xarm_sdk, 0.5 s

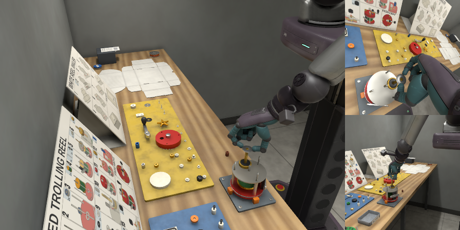R 353 222 133, 3 4 -100, 80 -60 0, 13, tips 17 26 107, 18 64 108, 7 44 67, -10 41 60, -21 40 54. Base. Camera 629 773 614, -11 -84 -53, -99 15 -3
arm.set_servo_cartesian([353.3, 222.3, 133.0, -179.8, -2.8, 52.8])
arm.set_gripper_position(114)
arm.move_thumb(16.7, 26.3, 106.7)
arm.move_index(18.0, 64.0, 107.8)
arm.move_middle(6.5, 44.4, 66.9)
arm.move_ring(-10.0, 41.0, 60.0)
arm.move_little(-21.4, 40.0, 54.5)
base.move(0.0, 0.0, 0.0)

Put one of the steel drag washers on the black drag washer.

arm.set_servo_cartesian([352.5, 221.8, 104.7, -179.8, -2.7, 53.0])
arm.set_gripper_position(89)
arm.move_thumb(16.4, 27.8, 105.8)
arm.move_index(18.5, 60.2, 106.4)
arm.move_middle(6.6, 44.4, 66.6)
arm.move_ring(-10.1, 41.0, 60.0)
arm.move_little(-21.0, 40.0, 54.6)
base.move(0.0, -0.1, 0.0)
